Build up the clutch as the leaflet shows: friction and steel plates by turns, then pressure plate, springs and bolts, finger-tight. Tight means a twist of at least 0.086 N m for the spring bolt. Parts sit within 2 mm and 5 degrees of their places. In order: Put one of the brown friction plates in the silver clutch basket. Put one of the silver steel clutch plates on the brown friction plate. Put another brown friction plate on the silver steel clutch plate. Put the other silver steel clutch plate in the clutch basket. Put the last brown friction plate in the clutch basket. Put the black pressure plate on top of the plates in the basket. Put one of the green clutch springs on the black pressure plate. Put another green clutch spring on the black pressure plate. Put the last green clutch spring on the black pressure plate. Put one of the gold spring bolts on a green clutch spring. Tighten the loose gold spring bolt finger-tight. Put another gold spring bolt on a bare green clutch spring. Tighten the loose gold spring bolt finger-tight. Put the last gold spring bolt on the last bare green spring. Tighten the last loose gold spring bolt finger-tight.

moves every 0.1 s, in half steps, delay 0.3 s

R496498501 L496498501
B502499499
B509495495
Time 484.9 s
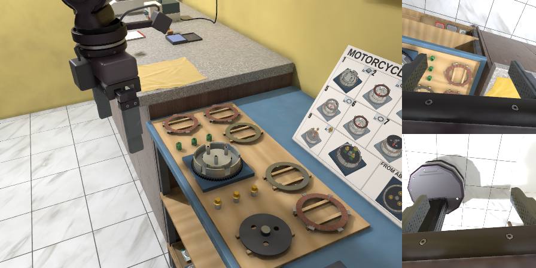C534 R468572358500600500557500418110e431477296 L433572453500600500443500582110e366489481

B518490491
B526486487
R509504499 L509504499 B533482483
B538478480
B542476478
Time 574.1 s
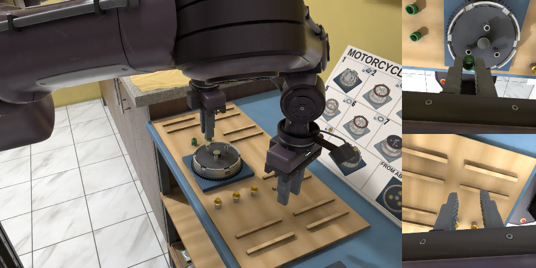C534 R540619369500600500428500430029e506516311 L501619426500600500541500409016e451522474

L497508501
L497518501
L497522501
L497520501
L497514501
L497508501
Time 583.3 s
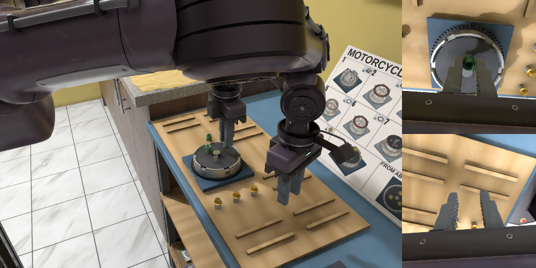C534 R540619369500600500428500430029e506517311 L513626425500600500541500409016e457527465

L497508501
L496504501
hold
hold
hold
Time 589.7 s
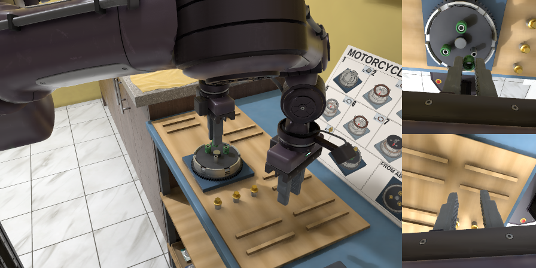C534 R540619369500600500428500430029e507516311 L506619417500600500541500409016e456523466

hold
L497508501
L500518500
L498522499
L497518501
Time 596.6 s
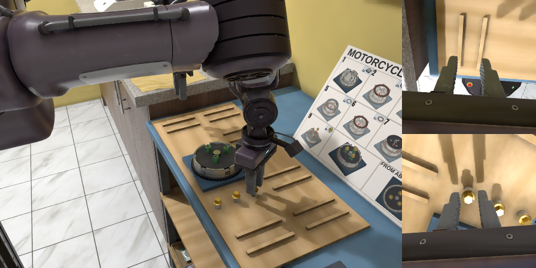C534 R528639397500600500442500419024e511528337 L481619479500600500541500409030e416519501

hold
R498498499
R498492499
R499482497
R499468497
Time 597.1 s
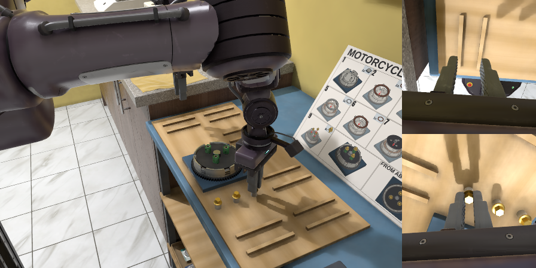C534 R528639397500600500442500419011e511528337 L481619479500600500541500409030e416519501

R496454499500498500500
R494438500500488500500
R490432505499476502500
R478442515499470502500
R464458530500466500500
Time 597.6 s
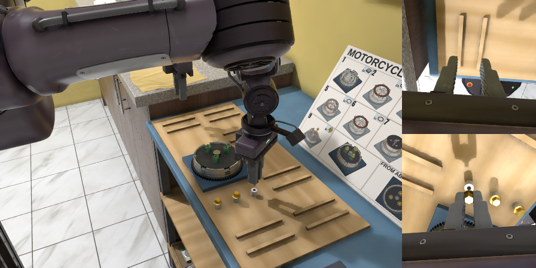C534 R528631397500600500443500418011e510524335 L481619479500600500541500409030e416519501

R447476542500464500500
R434490553500464500500
R434498555500466500500
R442500549500466500500
R456500533500470500500
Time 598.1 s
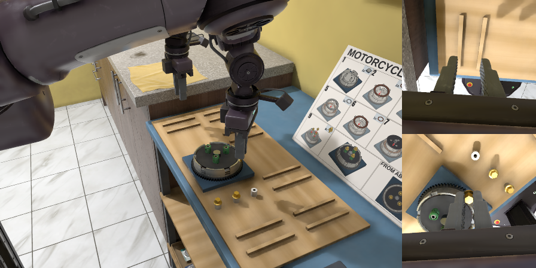C534 R518619405500600500471500404011e509515338 L481619479500600500541500409030e416519501

R472498520502476501500
R485498507502486501500
hold
hold
hold
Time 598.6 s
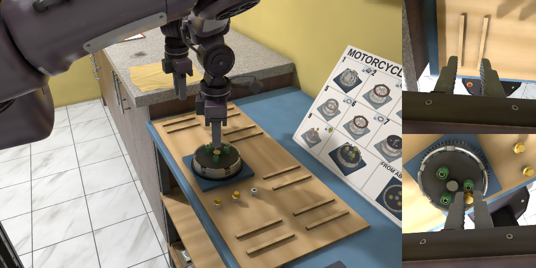C534 R506619416500600500498500400011e506514349 L481619480500600499541500409030e416519501

R500508500
R500516500
R499518497
R499514496
R499510496
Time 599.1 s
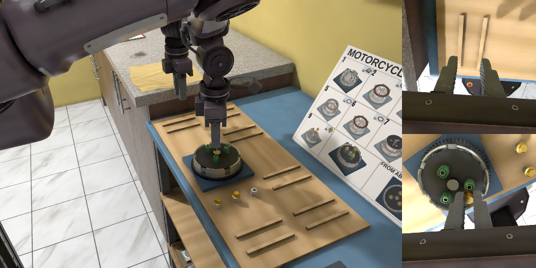C534 R506620416500600500499500400011e506515350 L481619479500600500541500409030e416519501

R499506497
R499506497
R499506497
R499506497
R499508497
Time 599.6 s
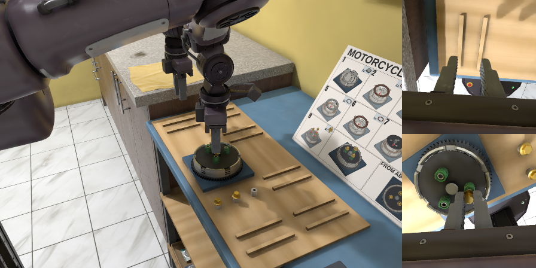C534 R506624416500600500499500400011e507517351 L481619479500600500541500409030e416519501

R499508497
R499506497
hold
hold
R499502497500548500500
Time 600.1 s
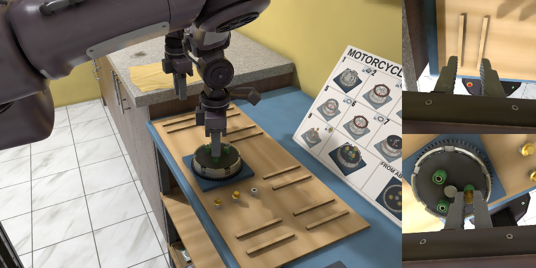C534 R506626416500600500499500400011e507518351 L481619479500600500541500409030e416519501

R499502497500596500500
R499502497500612500500
R499502497500612500500e506530494
R499502497500614500500
R499502497500614500500
R499502497501614498500e505528491
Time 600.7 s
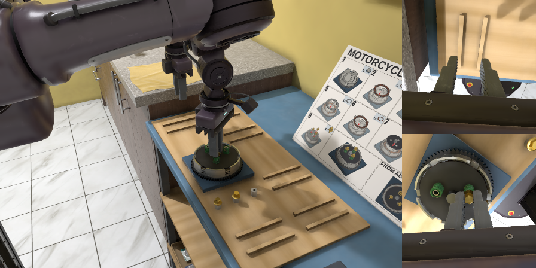C534 R506626416500600500445500416011e508523350 L481619479500600500541500409030e417519501

R499502497501614498500e499510502
R499502497502614501500e500504500
R499502497502614501500e500502500
R499502497500612500500e498500506
R499502497500612500500e499504504
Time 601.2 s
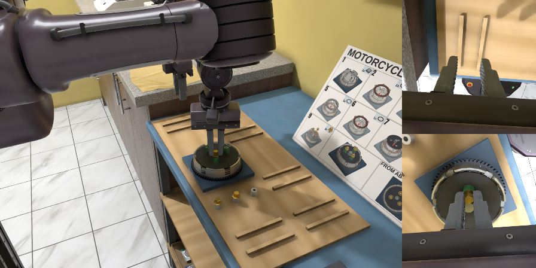C534 R506626416500600500400500498011e509529348 L481619479500600500541500409030e417519501

R499502497500614500500e499504504
R498502499500612500500e501504504 Le508494496
R498502499500612500500e502506501
R498502499502612501500e499506504
R498502499500612500500e501500503
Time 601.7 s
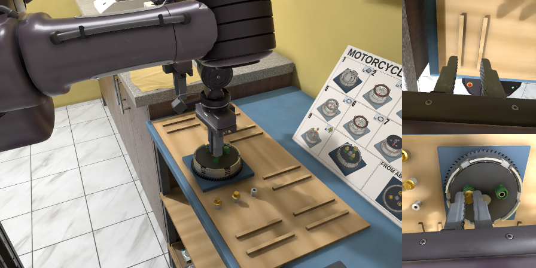C534 R506626416500600500452500588011e509529348 L481619480500600500541500409030e416520501

R498502499500612500500e498506506
R498502499500612500500e498502506
R498502499502612501500e499504502
R498502499502612501500e498496506
R498502499500614500500
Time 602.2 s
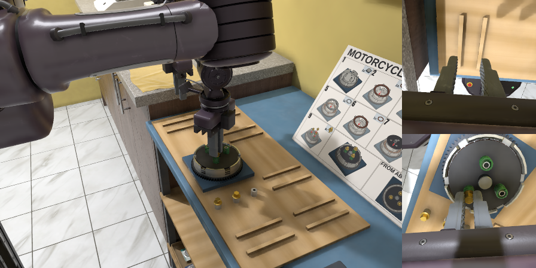C534 R506626416500600500563500577011e509529348 L481619479500600500541500409030e417519501

R498502499500612500500e502506501
R498502499502612501500e500506500
R498502499502612501500e499498502
R498502499502606501500
R498502499500564500500
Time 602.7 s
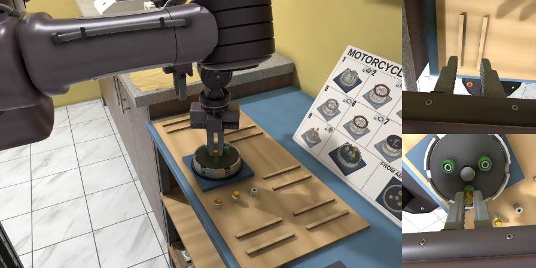C534 R506627416500600500598500481011e509529348 L481619479500600500541500409030e417518501

R498502499500522500500
hold
hold
R498502499502498501510
R498502499502498501509
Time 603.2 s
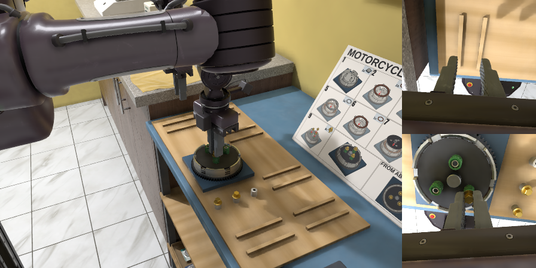C534 R506627416500600500561500420011e509531347 L481619479500600500541500409030e417518501

hold
hold
R501498498500492500500
R499496497500452500500e497482509
R499496497501408498500
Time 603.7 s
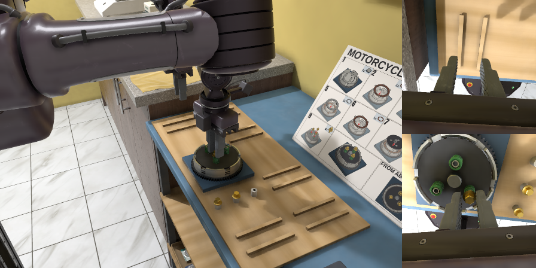C534 R506627416500600500561500421019e509531347 L481619479500600500541500409030e417519501

R498498495501390498500
R498498495500388500500e493468514
R499498497500386500500
R499498497500386500500 L499498497
R499500497500386500500
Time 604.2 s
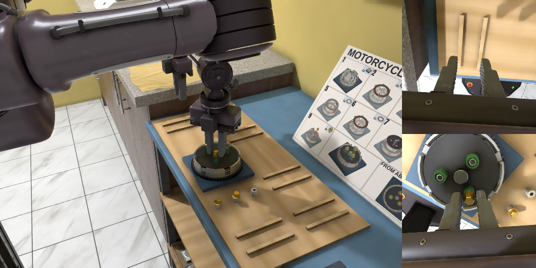C534 R506627416500600500594500467020e509527348 L481619479500600500541500409030e416519501

R499498497500386500500e488468521
R499498496500386500500
R499498497501386498500
R499500497501388498500e492486512
R499498497500388500500e498500506
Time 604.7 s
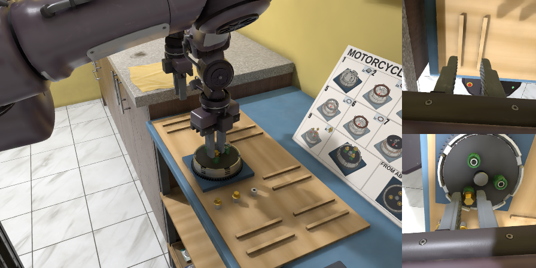C534 R506627416499600500580500560020e506518352 L481619479500600500541500409030e417519501

R499498496500386500500e499500504
R499498496500386500500e499500504
R499498497500388500500e501506503
R499498497500388500500e501506503
R499500497500386500500e499500504
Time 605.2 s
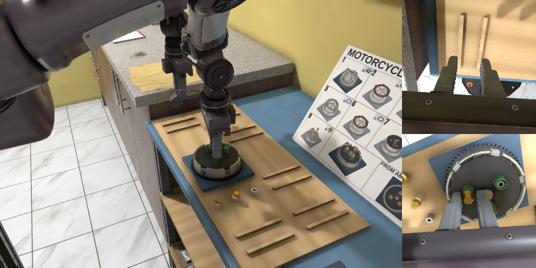C534 R506627416500600500473500596020e504513354 L481619479500600500541500409030e417519501

R499500497500386500500e499502502
R499498497500386500500e500502500
R499498497500386500500e499500502
R499498497500386500500e501504503
R499498497500388500500e502504501
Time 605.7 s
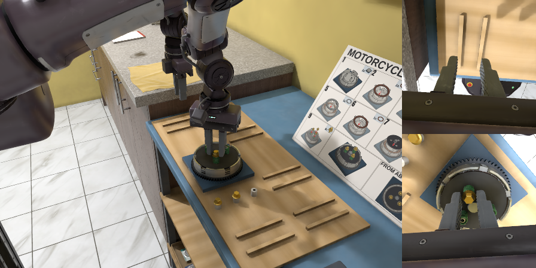C534 R506627416500600500405500531020e504513355 L481619479500600500541500409030e417519501

R499500497500388500500e499500504
R499500496500394500500e499502502
R499498497500434500500
hold
hold
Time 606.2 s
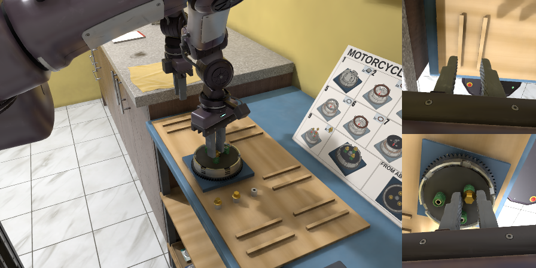C534 R506627416500600500437500423020e504513355 L481619479500600500541500409030e417519501

R499498497500500500500
hold
R499500497500500500480
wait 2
R499498497
hold
